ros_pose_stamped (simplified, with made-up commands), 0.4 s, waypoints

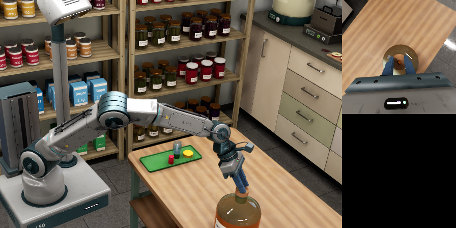R 534 529 1076, 43 29 -86, 54 -84 -1, 27. Base. Camera 1416 -492 2107, -69 53 -50, 58 81 6
pose: {position: {x: 0.5336, y: 0.5285, z: 1.0759}, orientation: {x: -0.924, y: -0.271, z: -0.256, w: 0.080}}
gripper: {position: 0.0268}
base: {forward: 0.0000, left: 0.0000, turn_left: 0.000}

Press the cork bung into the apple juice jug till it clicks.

pose: {position: {x: 0.5250, y: 0.5310, z: 1.0917}, orientation: {x: -0.916, y: -0.300, z: -0.251, w: 0.089}}
gripper: {position: 0.0270}
base: {forward: -0.0001, left: 0.0000, turn_left: 0.000}
